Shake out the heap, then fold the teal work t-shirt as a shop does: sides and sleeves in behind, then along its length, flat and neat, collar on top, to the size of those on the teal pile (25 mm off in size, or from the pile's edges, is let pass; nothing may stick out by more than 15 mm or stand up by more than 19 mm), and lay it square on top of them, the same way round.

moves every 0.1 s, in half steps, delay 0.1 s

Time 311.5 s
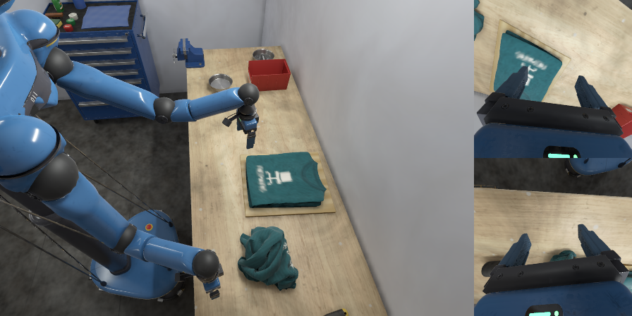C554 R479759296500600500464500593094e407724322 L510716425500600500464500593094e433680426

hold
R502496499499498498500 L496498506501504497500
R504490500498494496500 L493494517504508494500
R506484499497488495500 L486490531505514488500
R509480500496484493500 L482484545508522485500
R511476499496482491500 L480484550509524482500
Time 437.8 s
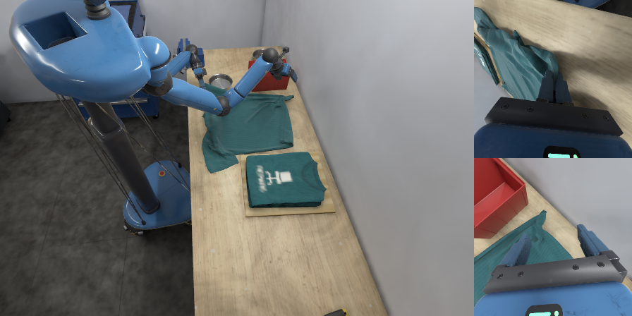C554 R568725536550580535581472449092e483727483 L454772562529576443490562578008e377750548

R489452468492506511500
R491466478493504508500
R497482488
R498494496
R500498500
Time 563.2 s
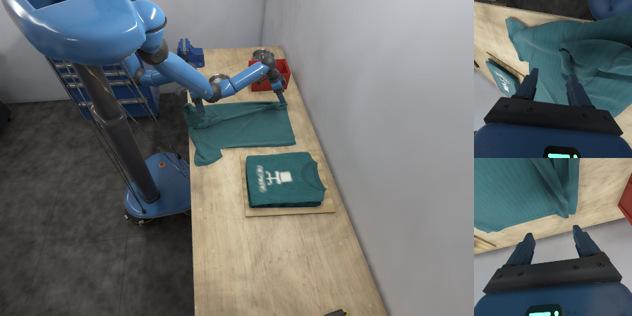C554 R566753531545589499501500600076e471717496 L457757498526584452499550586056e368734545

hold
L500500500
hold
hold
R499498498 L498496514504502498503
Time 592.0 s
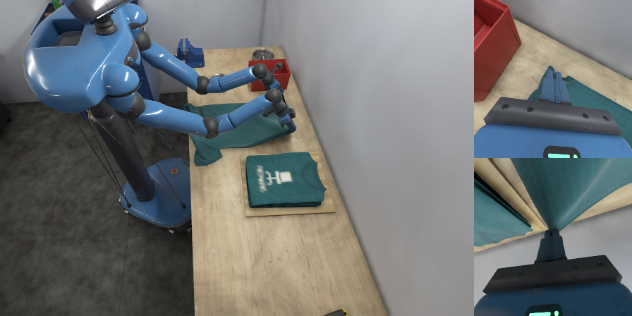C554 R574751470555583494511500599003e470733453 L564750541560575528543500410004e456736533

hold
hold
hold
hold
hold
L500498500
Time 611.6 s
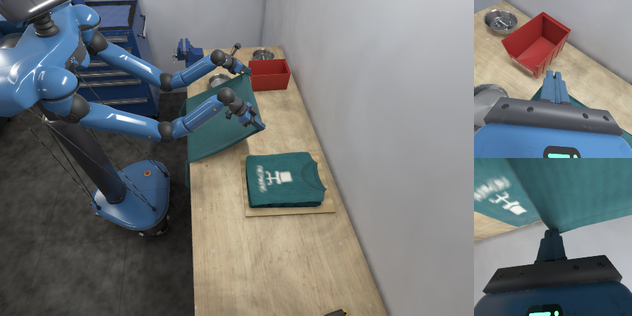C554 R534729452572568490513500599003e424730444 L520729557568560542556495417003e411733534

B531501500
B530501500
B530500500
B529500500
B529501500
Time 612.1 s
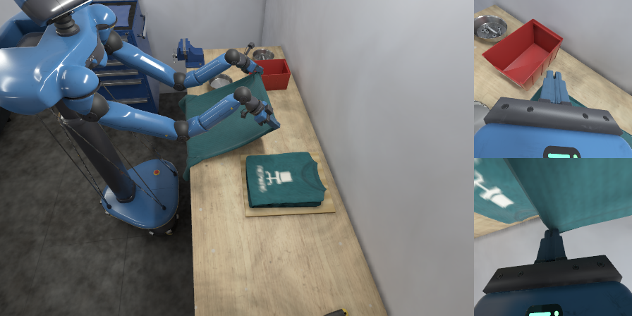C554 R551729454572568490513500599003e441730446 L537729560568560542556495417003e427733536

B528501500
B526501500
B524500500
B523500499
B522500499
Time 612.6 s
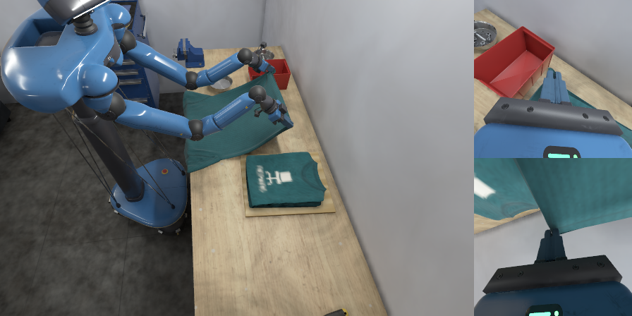C554 R566729457572568490513500599003e456730448 L552729562568560542556495417003e442733538

B521501500
B519501500
B517500500
B515500500
B513500500
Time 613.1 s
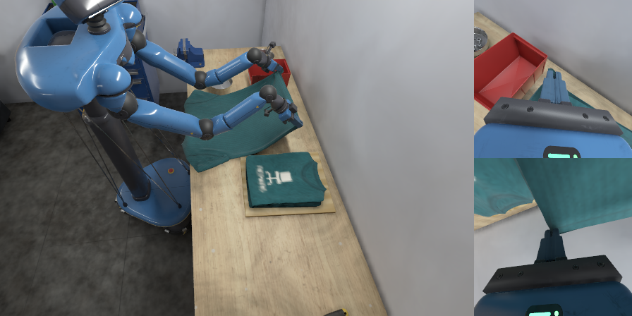C554 R577729458572568490513500599003e467730449 L563730563568560542556495417003e453733539

B511500500
B509500500
B507501500
B505501500
hold
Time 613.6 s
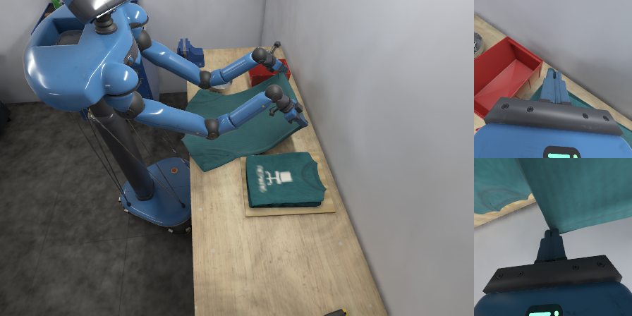C554 R582729458572568490513500599003e472730450 L569729564568560542556495417003e459733540

hold
hold
hold
hold
hold
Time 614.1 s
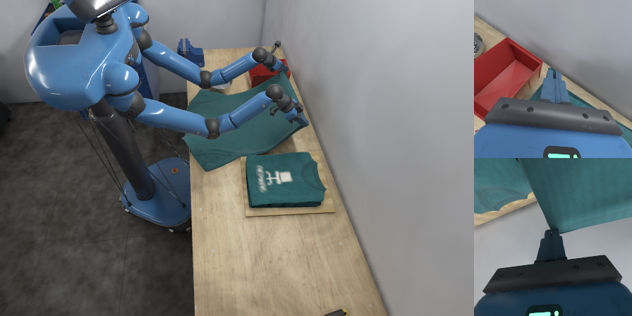C554 R582729459572568490513500599003e473730450 L569729564568560542556495417003e459733540

hold
hold
hold
R497506499e500508500 L499506498e500508500
R500522500e500522500 L500520500e500522500
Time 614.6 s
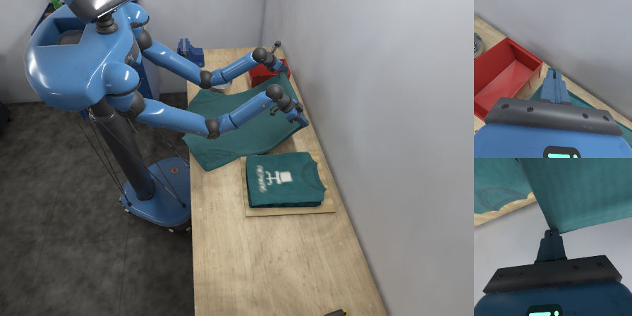C554 R583729459572568490513500599003e473730450 L569729564568560542556495417003e459733540

R500538500e500536500 L500538500e500536500
R500548500e497544499 L501550502e498544501
R500550500e497546499 L501550502e496546502
R500544500e500542500 L498544501e498544501
R499538498e500540500 L497538499e500542500
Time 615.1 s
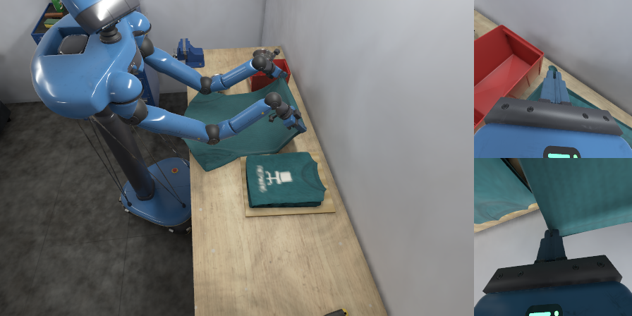C554 R583741459572568490513500599003e472740450 L569741564568560542556495417003e459743540

R499530498e503536501 L498530501e503538501
R499516498e504524500 L498516501e504524500
hold
hold
hold
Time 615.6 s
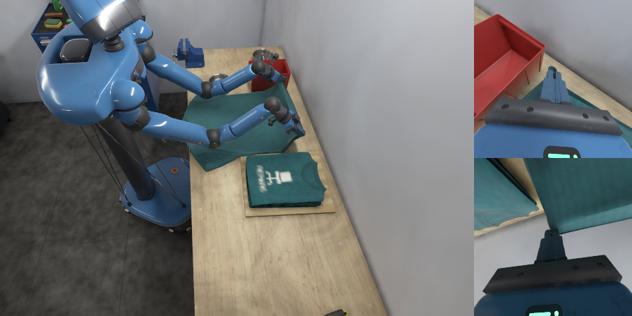C554 R583747459572568490513500599003e473748450 L569747564568560542556495417003e459751540

hold
hold
hold
R508512503 L508510503
R517522503501502502500 L518522505499500503500
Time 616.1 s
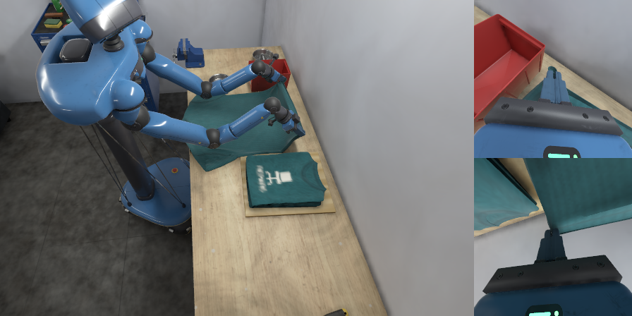C554 R583747459572568490513500599003e473748450 L569747564568560542556495417003e459751540

R526536503500504504500 L526536507500498504500
R531546505500504504500 L531546509501498506500
R532552507501504506500 L533550508501498506500
R529552506 L529552508499498507500
R524552504502502504500 L524552508
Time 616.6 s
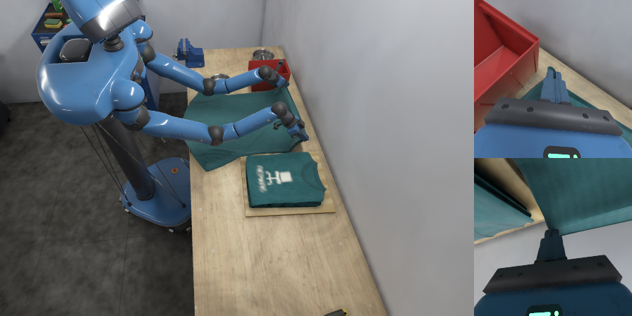C554 R591759460569572488517500599003e476743451 L577759566564563543557498418003e463746541

R521554503502502504500 L523554506500500504500
R520556504499502503500 L520556504500500504500
R518556505499502503500 L517554503
R512546503501502502500 L512546503499500503500
R507532501501502502500 L508532503
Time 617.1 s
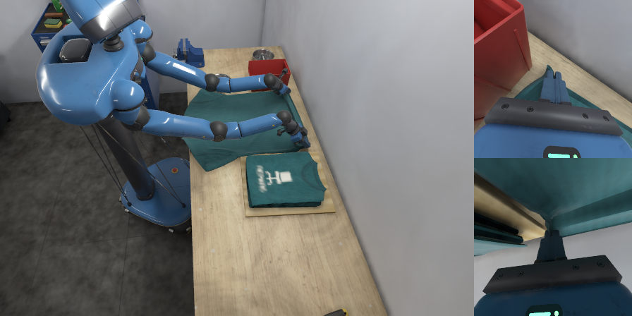C554 R596774461566574488518500598003e479736452 L583774567562566543558499418003e466739542

R502518499 L503516501
hold
hold
L498500501
hold
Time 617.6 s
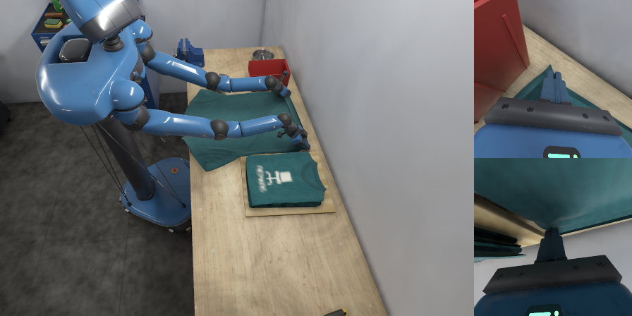C554 R597777461566574487519500598003e480734452 L584777567561567543557499418003e468736542

hold
L498500501501500502523
hold
hold
hold
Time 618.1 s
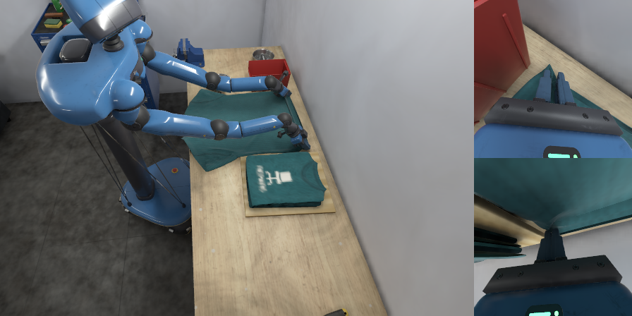C554 R597778461566574487519500598003e480734452 L583777568561567543557500418021e468736542

hold
hold
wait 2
R501496502 L498480496
R502492504 L494458492
R500490504500498500500 L485436483499500498500
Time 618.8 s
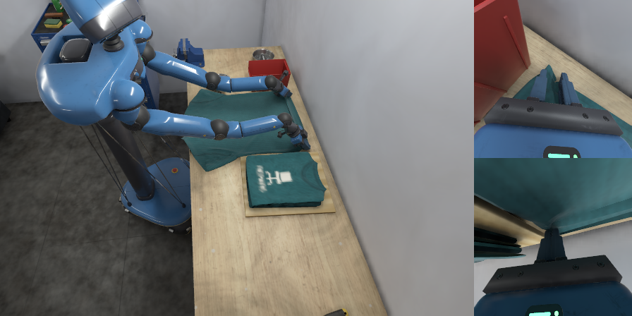C554 R597777462566574487519500598003e480733452 L584775567561567543557500418026e468736542

R497492504 L476422478500500496500
R498492501500496500500 L468420471502502495500
R498492501 L463422469502504495503
R498494501500496500500 L456426468500504496500
R499496503 L450432466500504496500
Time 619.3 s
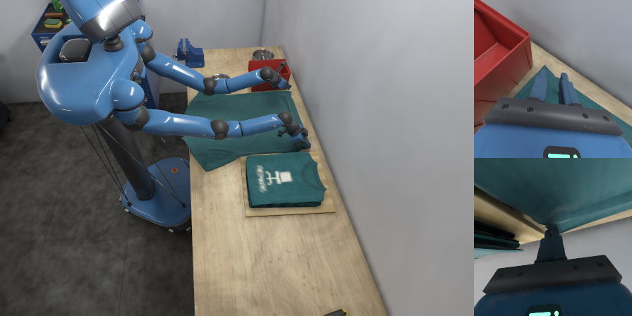C554 R597775462566574489516500599003e480734452 L577755561564564542556498417026e464744539

R501494502500496500500 L448438465501506493500
R501494502 L443442465500508491500
R498494501499496498500 L436448464501506493500
R498496501 L432452466501506493500
R498498501500498500500 L441464471499506494500
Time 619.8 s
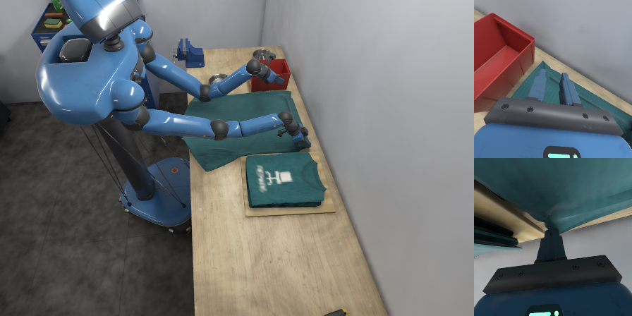C554 R597774463567574491512500599003e480735452 L559737550572559537550494414029e456755534

L457478481498504496500
R500498500 L478490491
hold
L500500500
hold
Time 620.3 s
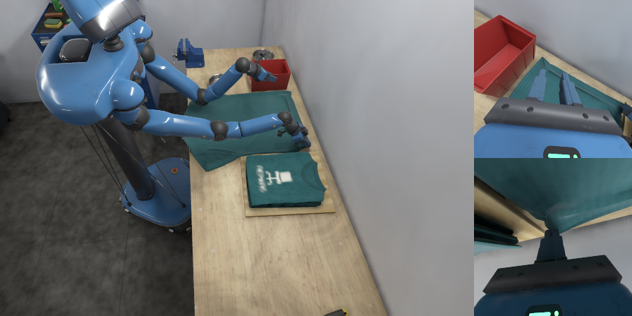C554 R597774463567574492512500599003e480735452 L552733547574557535547492412029e454757533

hold
hold
B500499501
R499500498 B499498502
R500500496 B499497503
R499498494 B499497504
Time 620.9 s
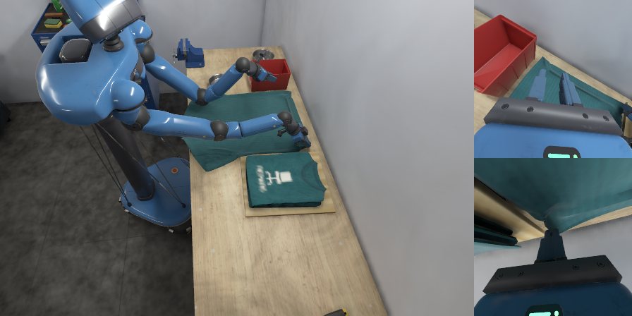C554 R597774463566574492511500599003e480735452 L551733547574558535548492413029e453757533

R499498494500502500500 B499496504
R500500491 B498496505
R500500491500502500500 B498495506
R500498491500504500500 B498494507
R499498489 B498493507
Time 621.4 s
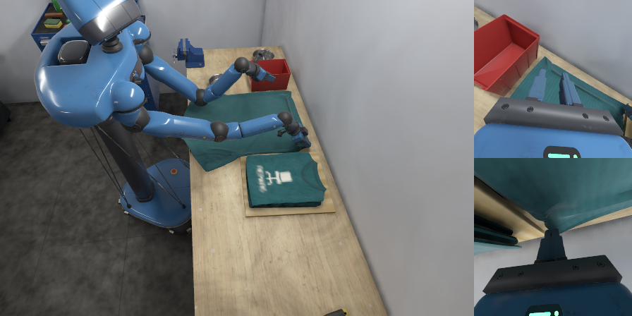C554 R597774463566574492511500599003e480735450 L550733548573558537550492413029e452757532

R500500487500504500500 B498493508
R500500487 B497493509
R501498488500504500500 B497492509
R498498487500504500500 B497491510
R499498485500504500500 B497490511
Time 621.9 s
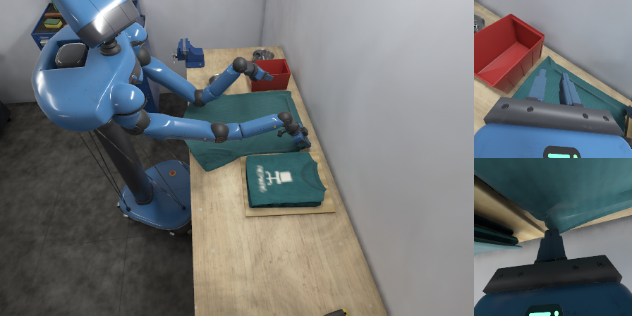C554 R597774463566574492512500599003e481735449 L547733549572558539552492415029e450757530

R501500484500504500500 B497490511
R500500482500506500500 B497489512
R500500482500506500500 B496489513
R500500482500506500500 B496488513
R499498480500506500500 B496488514
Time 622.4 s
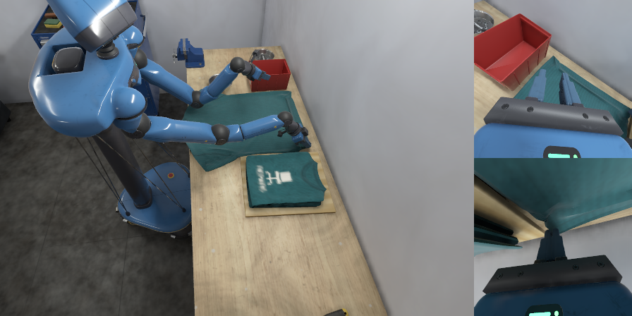C554 R597774463566574492512500599003e481736446 L542733551570558543556493418029e447757528

R501498479500506500500 B496488515
R501500479500506500500 B495487515
R501498479500506500500 B495486515
R500498478500506500500 B496486515
R500498478500506500500 B496486516
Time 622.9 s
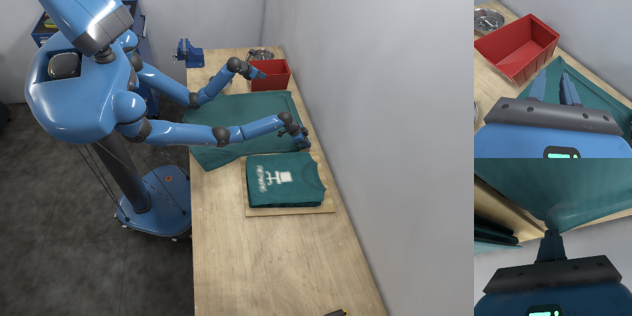C554 R597774462566574492512500599003e483736443 L536733553567557547561492421029e442757524

R500500478500506500500 B495486517
R500500478500506500500 B495485517
R499498476499508498500 B495485517
R501498475499508498500 B495484517
R501500475500508500500 B495484517
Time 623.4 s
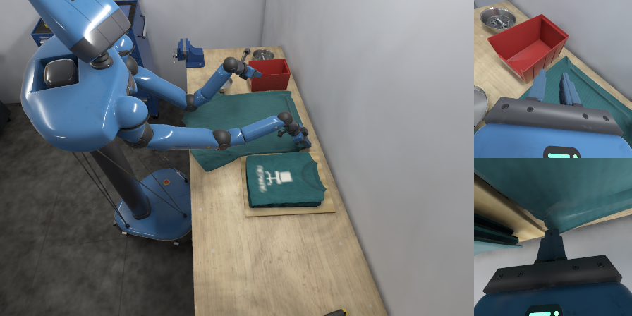C554 R597774462567574492512500599003e483737440 L531733556564558551566492425029e439757521

R501500475500506500500 B495484518
R499500476500506500500 B495484519
R499498476500508500500 B494484519
R501498475500508500500 B494484518
R500500473500508500500 B495484518
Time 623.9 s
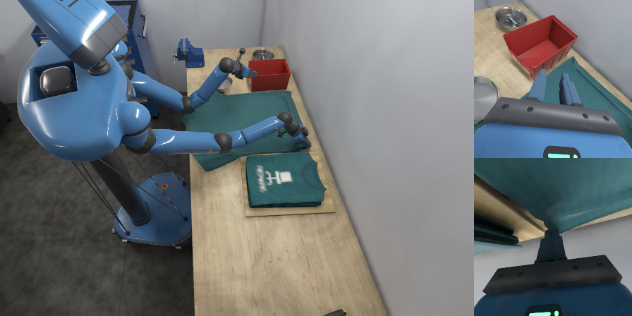C554 R597774462567574492511500599003e485739437 L524733557560558555571492430029e434757516

R500498473500508500500 B495484519
R501500475500508500500 B495484519
R501500475500508500500 B495483518
R501498475500506500500 B495483518
R500500473500506500500 B494484518
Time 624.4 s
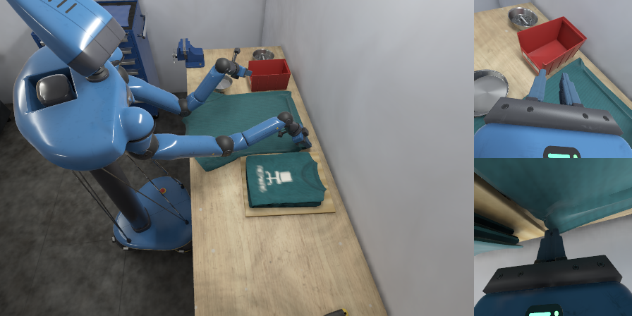C554 R598774462567574492512500599003e487740433 L517733559556558559576492435029e431757511

R500500473500508500500 B494484518
R499498476500508500500 B495484519
R499498476500508500500 B495484519
R502500477500508500500 B495484518
R502500477500506500500 B495485517
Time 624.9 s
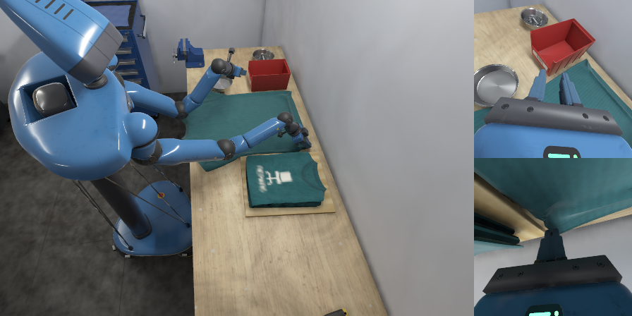C554 R598774462567574492512500599003e489742429 L509733559552558563581492441029e426757505

R501498475500506500500 B495485517
R499500476500508500500 B495485517
R500498478500508500500 B495485517
R500500478500506500500 B495486516
R500500478500506500500 B495486515
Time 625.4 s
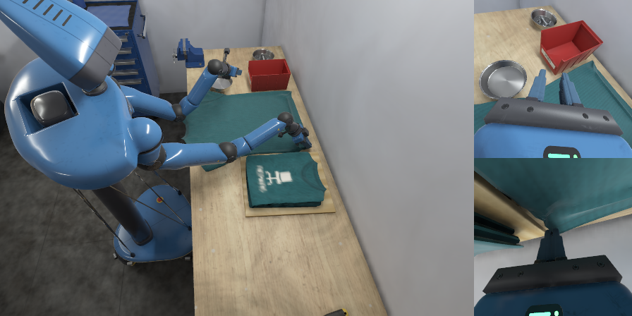C554 R598774462566574493511500599003e490744427 L503733559548558566584492446029e424757501

R500500478500506500500 B496486515
R501498479500506500500 B496487515
R502500481500506500500 B496488515
R500500482498506501500 B496488514
R500498482498506501500 B496488513
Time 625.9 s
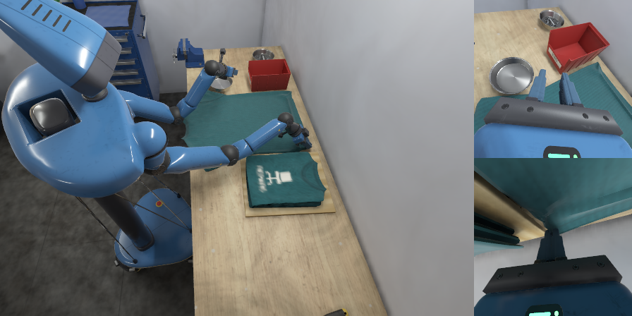C554 R598774462566574493511500599003e492745425 L497733559544558569587493451029e421757496

R500498482500506500500 B496489513
R500500482 B496489512
R501500484499504498500 B497489512
R501498484499506498500 B497490511
R500498487 B497491510
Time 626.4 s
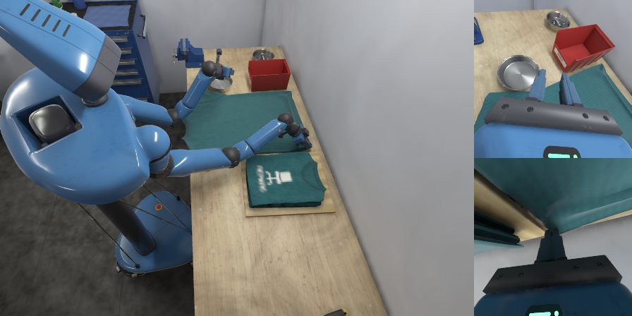C554 R598774462567574492511500599003e494747422 L492733559540557571589492455029e420757492

R500498487500504500500 B497492509
R500498487 B497492509
R499500489500504500500 B497493509
R499500489 B498493508
R500500491500502500500 B498494507
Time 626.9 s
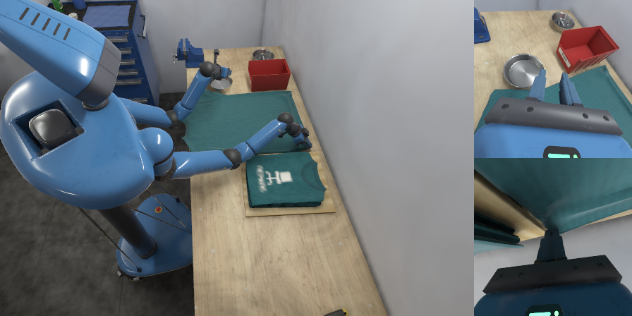C554 R598774462567574492511500599003e495748421 L488733558538557573591493459029e418757489

R500500491500502500500 B498495506
R501500493500502500500 B499496505
R499498494500502500500 B499496504
R500498496500502500500 B499496504
R500498496 B499497503
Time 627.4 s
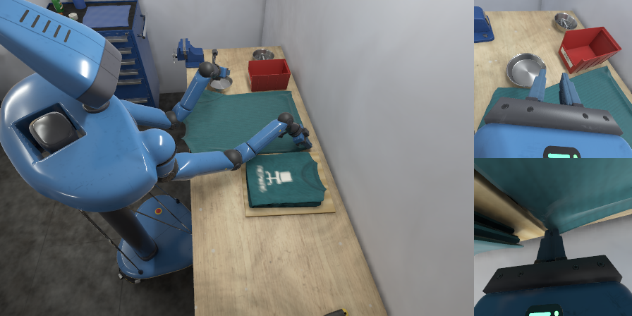C554 R598774461567574493511500599003e496748420 L487733558536558573592492460029e418757487

B499498502
R499500498
hold
hold
hold
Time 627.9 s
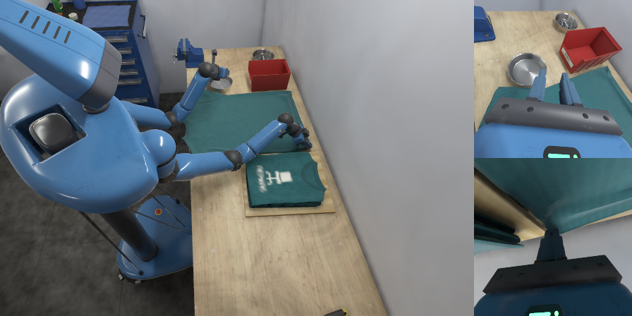C554 R598774461567574493511500599003e496749420 L486733558536558573592492461029e418757486

hold
hold
L499496498
R500500500e499492498 L500488500e500490500
Re496486497 L500480500e500480500
Re496480497 L500474500e497474499
